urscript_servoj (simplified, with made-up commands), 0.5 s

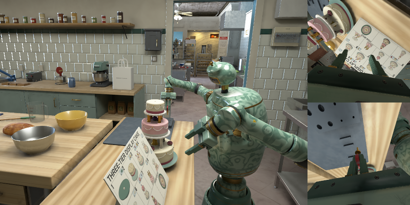R joints 98 87 -70 118 150 -109 -11, 398 -349 182, 6 38 -92, -99 16 0, 7. L joints 107 116 -67 123 148 -86 40, 358 432 271, 59 -42 -69, 9 89 -46, 65. Torso joints 259. Base. Camera 488 1198 637, 1 -97 -26, -100 -1 1
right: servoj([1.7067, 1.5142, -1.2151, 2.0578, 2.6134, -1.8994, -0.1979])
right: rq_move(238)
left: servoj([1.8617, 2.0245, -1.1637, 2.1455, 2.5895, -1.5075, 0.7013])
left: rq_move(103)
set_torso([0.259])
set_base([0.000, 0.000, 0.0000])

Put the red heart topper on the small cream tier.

right: servoj([1.9809, 1.1984, -1.3103, 2.0608, 2.6728, -1.9136, 0.1713])
right: rq_move(255)
left: servoj([1.8633, 2.0253, -1.1682, 2.1458, 2.5885, -1.5058, 0.6987])
left: rq_move(104)
